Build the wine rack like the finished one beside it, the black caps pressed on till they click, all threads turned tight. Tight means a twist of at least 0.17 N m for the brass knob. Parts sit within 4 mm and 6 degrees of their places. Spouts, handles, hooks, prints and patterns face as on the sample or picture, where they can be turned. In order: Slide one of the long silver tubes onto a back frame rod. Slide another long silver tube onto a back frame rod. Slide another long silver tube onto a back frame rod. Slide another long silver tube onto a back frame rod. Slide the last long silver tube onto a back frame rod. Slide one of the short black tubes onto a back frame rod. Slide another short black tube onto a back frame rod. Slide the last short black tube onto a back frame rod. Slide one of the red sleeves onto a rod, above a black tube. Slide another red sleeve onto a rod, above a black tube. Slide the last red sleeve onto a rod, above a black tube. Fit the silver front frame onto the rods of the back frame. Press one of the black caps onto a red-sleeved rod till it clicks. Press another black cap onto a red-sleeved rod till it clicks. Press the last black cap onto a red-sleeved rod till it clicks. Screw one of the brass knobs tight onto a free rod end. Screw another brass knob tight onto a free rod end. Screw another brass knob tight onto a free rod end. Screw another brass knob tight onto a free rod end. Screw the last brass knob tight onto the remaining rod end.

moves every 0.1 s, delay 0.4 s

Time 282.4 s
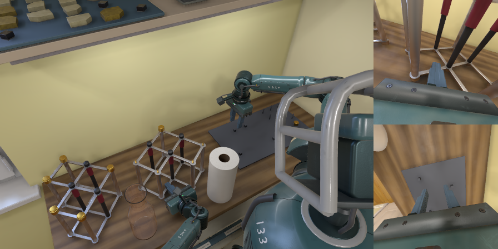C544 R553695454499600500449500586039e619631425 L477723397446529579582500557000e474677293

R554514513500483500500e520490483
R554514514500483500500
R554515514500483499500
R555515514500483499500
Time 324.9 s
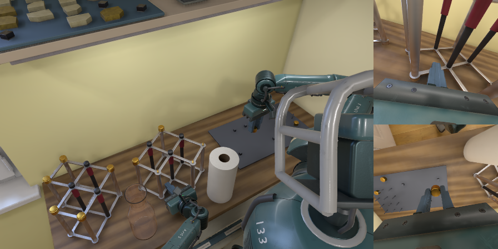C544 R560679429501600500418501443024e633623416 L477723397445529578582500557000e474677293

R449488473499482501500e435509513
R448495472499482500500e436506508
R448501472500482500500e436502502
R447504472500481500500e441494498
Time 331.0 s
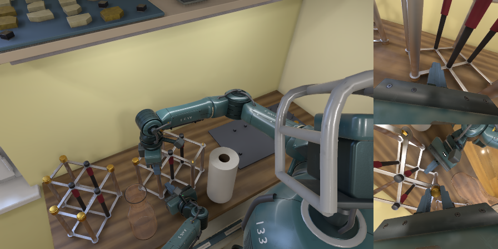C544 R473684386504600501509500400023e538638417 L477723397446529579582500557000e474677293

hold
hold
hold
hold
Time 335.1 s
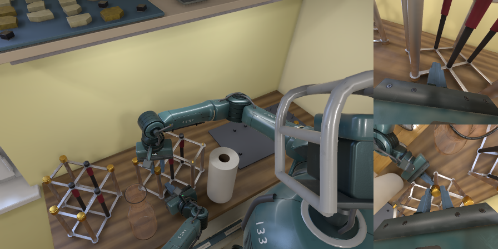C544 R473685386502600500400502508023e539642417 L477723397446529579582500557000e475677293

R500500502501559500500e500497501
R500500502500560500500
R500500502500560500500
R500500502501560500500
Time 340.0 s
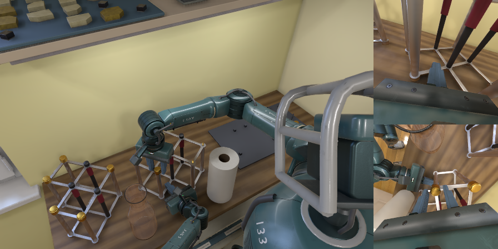C544 R473685387501600500401501514036e539637418 L477723397446529579582500557000e474677293

R499500500500442500500
R499501500500443499500
R500501501500451499500
R500501501500462500500
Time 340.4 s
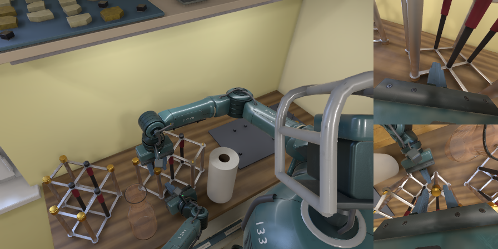C544 R473685387501600500417501444036e539637419 L477723397446529579582500557000e474677293

R500501501500478500500
hold
hold
hold
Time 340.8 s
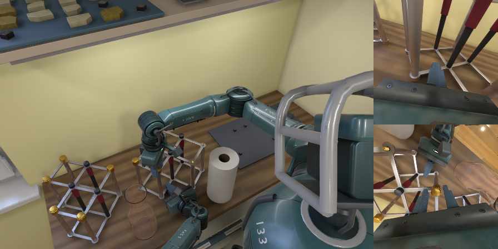C544 R473685387501600500487501401036e539636419 L477723397446529579582500557000e474677293

R499501500500500500482
hold
hold
hold
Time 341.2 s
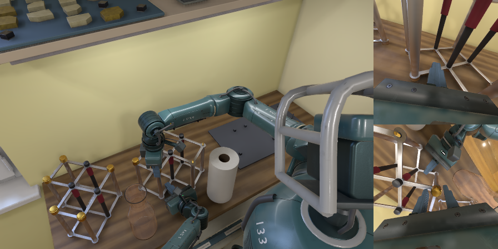C544 R473685387501600501500501400036e539635419 L477723397446529579582500557000e474677293

hold
R499500501500501500493
R499500501500508500504
R499500501500520500500
R499500501500535500500
R499500501500548500500
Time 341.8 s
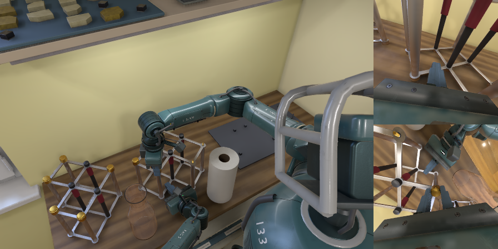C544 R473685386501600501500501400023e539636419 L477723397446529579582500557000e474677293

R499500502500555500500
R499500502500558500500
R499500502500559500500
R499500502500559500500
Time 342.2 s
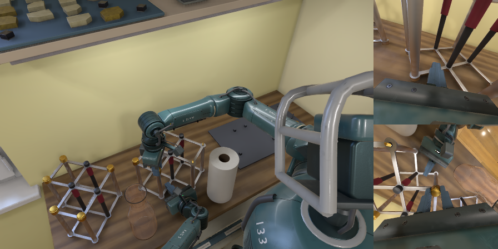C544 R473685386501600501465501406023e539636418 L477723397446529579582500557000e474677293

R499500502500559500500
R499500502500559500500
R499500502500559500500
R499500502500559500500
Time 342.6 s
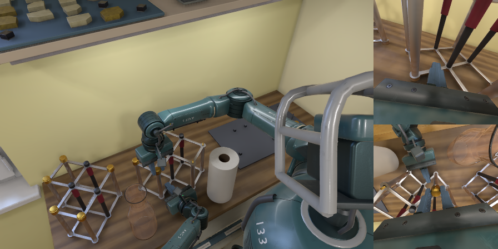C544 R473685386502600500408502462023e539637418 L477723397446529579582500557000e474677293

R500500502500558500500
R500500502500559500500
R500500502500559500500
R500500502500559500500
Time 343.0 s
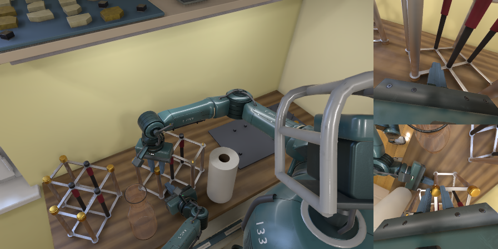C544 R473685386501600500410501543023e539638418 L477723397446529579582500557000e474677293

R500500502500559500500
R500500501500559500500
R500500501500559500500
R500500501500559500500
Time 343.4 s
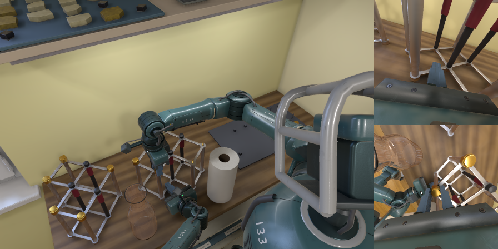C544 R473685386501600500471500596023e539640418 L477723397446529579582500557000e474677293

R500500501500559500500
R500500501500558500500
R500500501500559500500
R500500501500559500500
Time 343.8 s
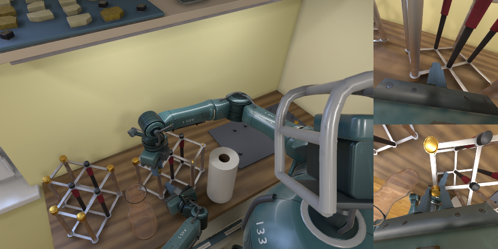C544 R473685386501600500542500591023e539641418 L477723397446529579582500557000e474677293

R500500501500559500500
R500500501500559500500
R500500501500553500500
R500500501500543500500
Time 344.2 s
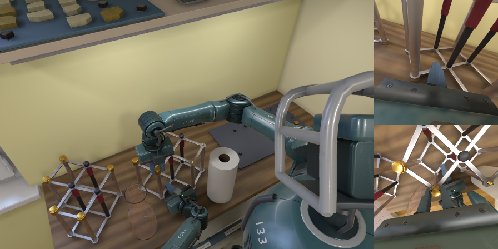C544 R473685386501600500598499519023e539643417 L477723397446529579582500557000e474677293

R499500501500530500500
R499500501500514500500
R499500501500504500500
hold
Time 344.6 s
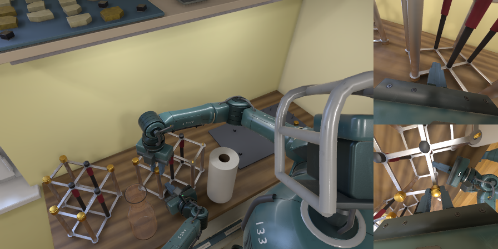C544 R473685386501600500583499444023e539645417 L477723397446529579582500557000e474677293

hold
R500500501500499500513
hold
hold
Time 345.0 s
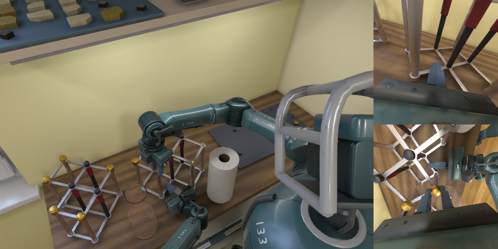C544 R473685386501600500570500429023e539645417 L477723397446529579582500557000e474677293

hold
R499501501500493500500
R499501501500480500500
R499501501500465499500
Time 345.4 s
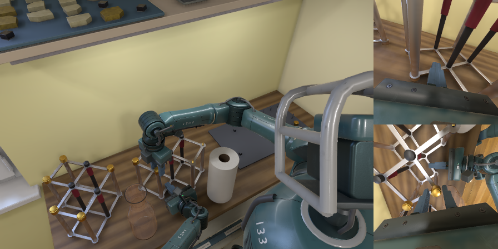C544 R473685387501600501571500429036e539645417 L477723397446529579582500557000e474677293

R499500500500452499500
R499500500500445500500
R500501501500442500500
R500501501499442500500
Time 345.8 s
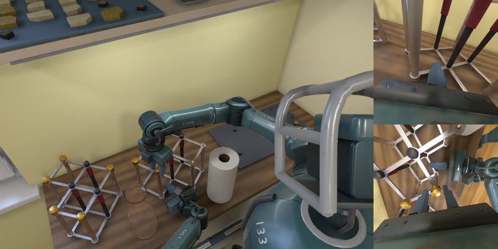C544 R473685387501600501583500444036e539644417 L477723397446529579582500557000e474677293

R499501500499441500500
R499501501500441500500
R500501501500441500500
R500500501500442500500
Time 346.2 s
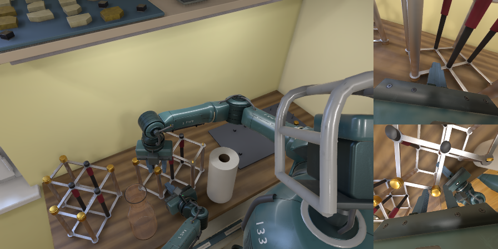C544 R473685387501600501598499518036e539642417 L477723397446529579582500557000e474677293

R499501500500442500500
R499501500500442500500
R499501501500441500500
R500500501500441500500
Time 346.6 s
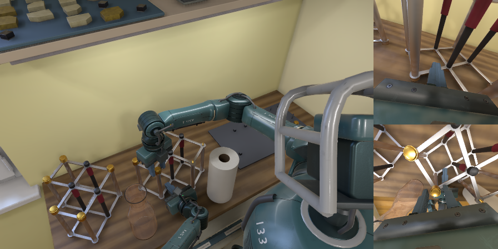C544 R473685387501600500552499585036e539641418 L477723397446529579582500557000e474677293

R500500501500442500500
R499501500500441500500
R499501500500441500500
R499501500500441499500
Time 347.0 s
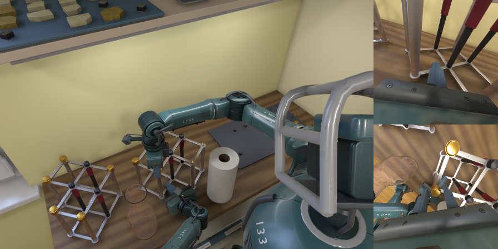C544 R473685387501600500472500596036e539639418 L477723397446529579582500557000e474677293

R500501501500442499500
R500501501500442500500
R499500501500442500500
R499500501500441500500
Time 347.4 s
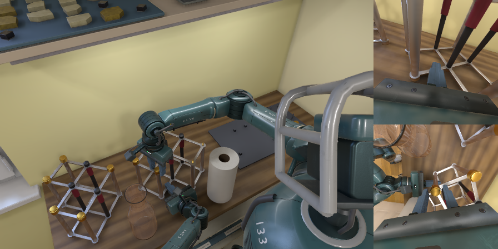C544 R473685387501600500410501543036e539638418 L477723397446529579582500557000e474677293

R499501500500441500500
R500501500500441499500
R500501500500441499500
R499501501500447499500
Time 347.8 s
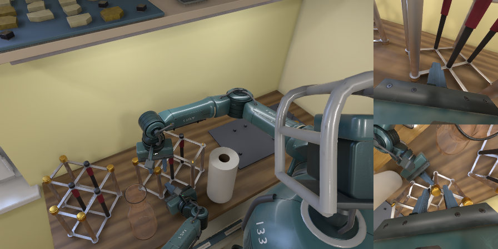C544 R473685387501600501404501473036e539637418 L477723397446529579582500557000e474677293

R499501501499456500500
R499500501499470500500
R500500501500486500500
hold
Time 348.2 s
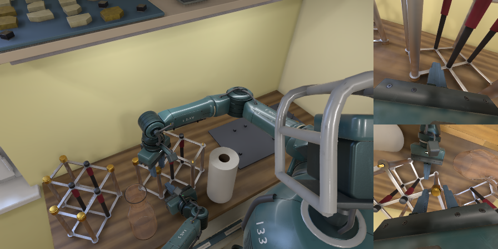C544 R473685386501600501465501406036e539636419 L477723397446529579582500557000e474677293

hold
hold
R499501500500500500482
hold
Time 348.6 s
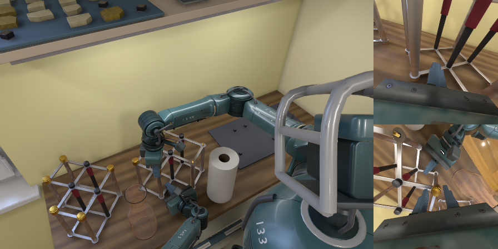C544 R473685387501600500500500400036e539635419 L477723397446529579582500557000e474677293

hold
hold
hold
R499501502500500500493
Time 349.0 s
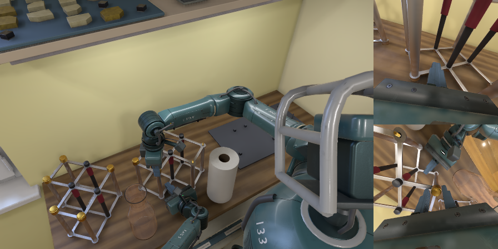C544 R473685386501600500500500400023e539635419 L477723397446529579582500557000e474677293

R499501502500508500504
R499501502500520500500
R499501502500535500500
R499501501500548500500
R499501502500557500500
R499501502500559500500
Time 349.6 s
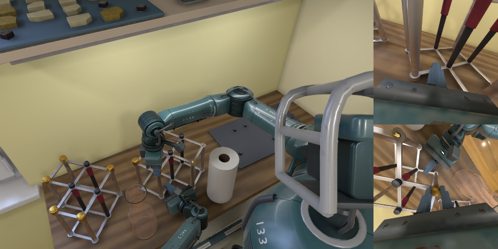C544 R473685386501600500497500400023e539635419 L477723397446529579582500557000e474677293

R499501502500559500500
R499501502500559500500
R499501502500560500500
R499501502500559500500
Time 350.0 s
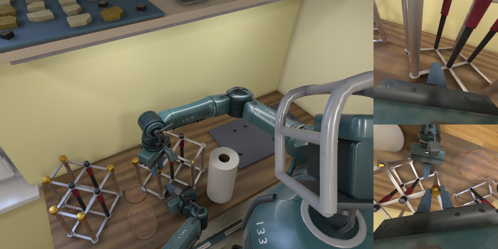C544 R473685386501600500439501421023e539636418 L477723397446529579582500557000e474677293

R499501502500559500500
R499501502500559500500
R499501502500559500500
R500501502500559500500
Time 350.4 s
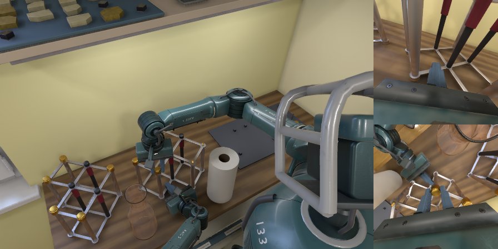C544 R473685386501600500400501502023e539637418 L477723397446529579582500557000e474677293

R500501502500559500500
R500501502500560500500
R499501502500560500500
R499501502500559500500
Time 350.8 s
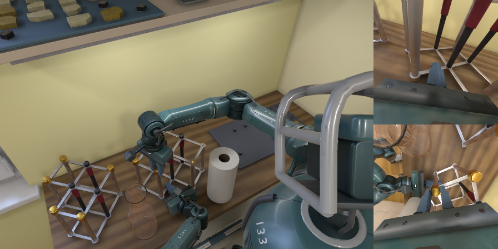C544 R473685386501600500434501575023e539639418 L477723397446529579582500557000e474677293

R500501502500559500500
R500501502500559500500
R500501502500559500500
R500501502500559500500
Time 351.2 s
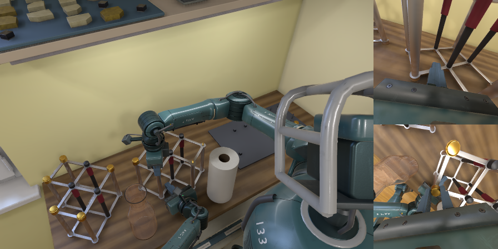C544 R473685386501600500513500599023e539640418 L477723397446529579582500557000e474677293

R500501502500559500500
R500500502500559500500
R500500502500559500500
R500500502500559499500
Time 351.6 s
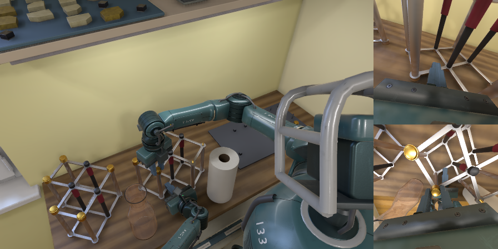C544 R473685386501600500582499557023e539642418 L477723397446529579582500557000e474677293

R500500502500554499500
R500500502500545500500
R500500502500530500500
R500500502500514500500
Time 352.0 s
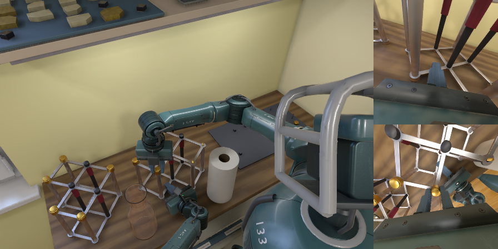C544 R473685386501600500598499478023e539644417 L477723397446529579582500557000e474677293

hold
hold
R500500502500500500513
hold
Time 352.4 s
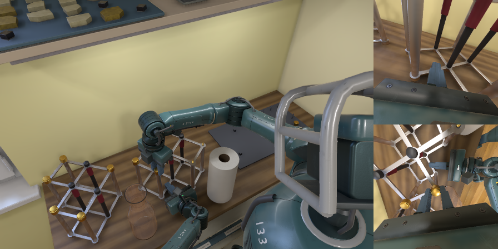C544 R473685386501600500571499430023e539645417 L477723397446529579582500557000e474677293

hold
R499501500
R499501500500497500500
R499501500500483499500
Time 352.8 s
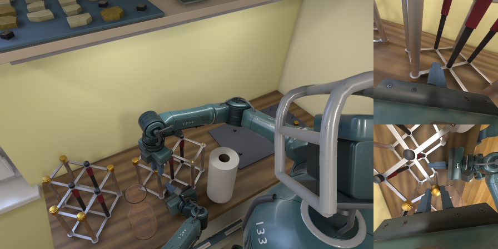C544 R473685387501600500570500429029e539645417 L477723397446529579582500557000e474677293

R499501500500467499500
R499501500500454500500
R500501501500447500500
R500500501500442500500
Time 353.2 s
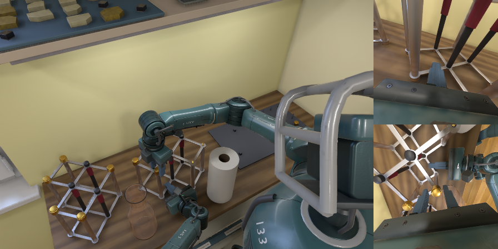C544 R473685387501600500573500431036e539645417 L477723397446529579582500557000e474677293

R499500500500441500500
R499500500500441500500
R500501501500442500500
R500501501500442500500
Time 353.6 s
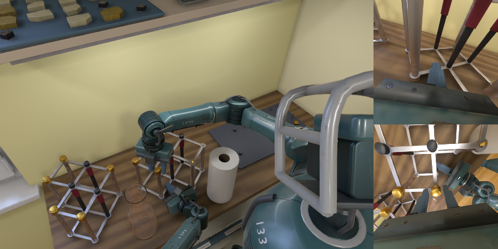C544 R473685387501600501600499492036e539643417 L477723397446529579582500557000e474677293

R499501501500442500500
R499501501500441499500
R499501501500441499500
R499501500499441500500
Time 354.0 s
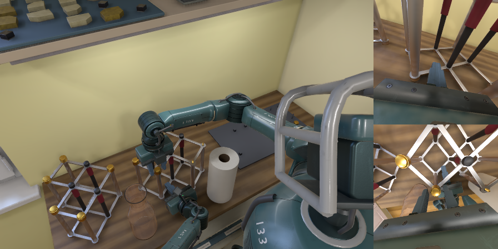C544 R473685387501600501579499561036e539641418 L477723397446529579582500557000e474677293

R500501500499442500500
R500500501500442500500
R499500501500441500500
R499500501500441500500
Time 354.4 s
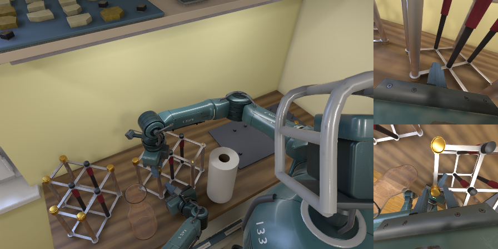C544 R473685387501600501508499600036e539640418 L477723397446529579582500557000e474677293

R499501501500443500500
R500501500500449500500
R500501500500457499500
R499501500500474499500
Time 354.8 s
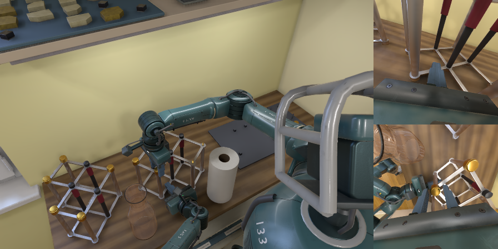C544 R473685387501600500424501565036e539638418 L477723397446529579582500557000e474677293

R499501501500490500500
hold
hold
R499501500500501500480
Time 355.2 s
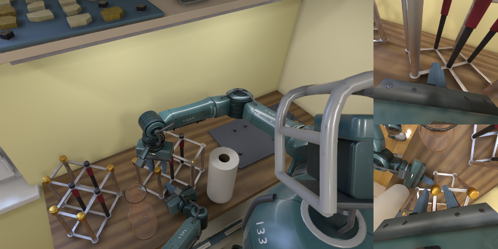C544 R473685387501600501400501504036e539637418 L477723397446529579582500557000e474677293

hold
hold
hold
R500500501499502500500
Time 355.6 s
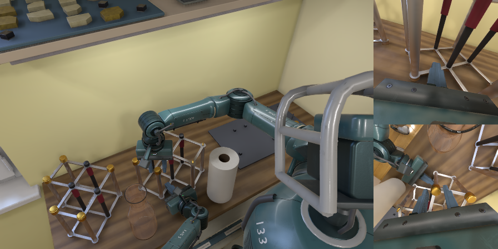C544 R473685387501600501400501500035e539637418 L477723397446529579582500557000e474677293

R500500501499515500500
R500500501500531500490
R500500500500545500500
R500500500500554500500
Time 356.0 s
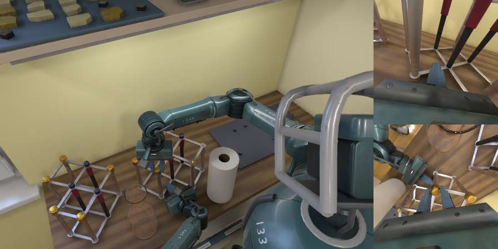C544 R473685387501600501400501501023e539637418 L477723397446529579582500557000e474677293

R499500501500558500500
R499500501500559500500
R499500501500559500500
R499500501500559500500
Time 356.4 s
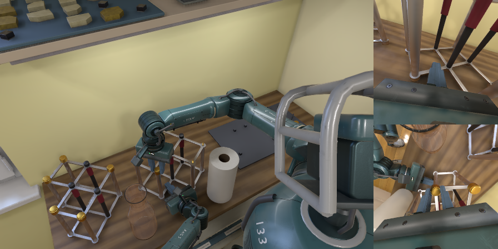C544 R473685387501600500412501547022e539638418 L477723397446529579582500557000e474677293

R499500501500559500500
R499500501500559500500
R499500501500559500500
R499500502500559500500
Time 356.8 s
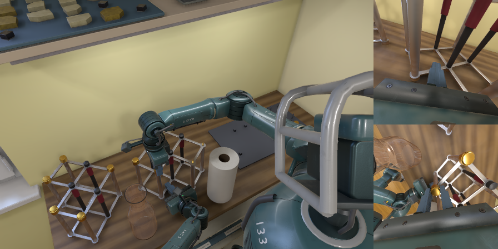C544 R473685386501600500466500594022e539639418 L477723397446529579582500557000e474677293

R499500502500559500500
R499500502500558500500
R499500502500551500500
R499500502500542500500
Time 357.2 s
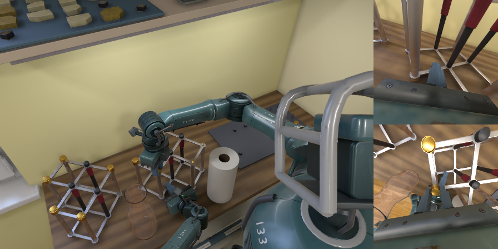C544 R473685386501600500547499588022e539641418 L477723397446529579582500557000e474677293

R500500502500526500500
R500500502
hold
hold
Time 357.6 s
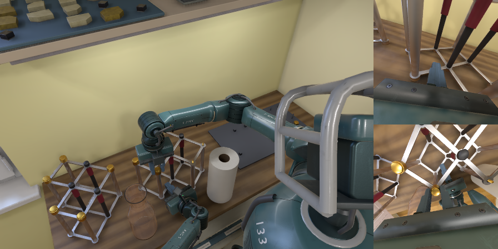C544 R473685386501600500597499523023e539643417 L477723397446529579582500557000e474677293

R500500501500508500500
R500500501500514500500
R500500501500511499500
R500500501500505499500
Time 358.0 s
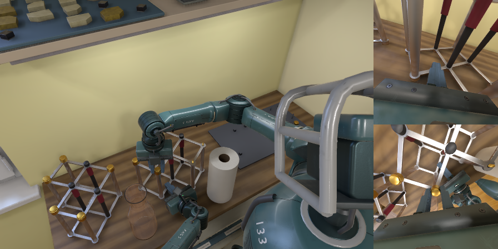C544 R473685386501600500600499508023e539643417 L477723397446529579582500557000e474677293

hold
hold
R500500501500501500515
hold
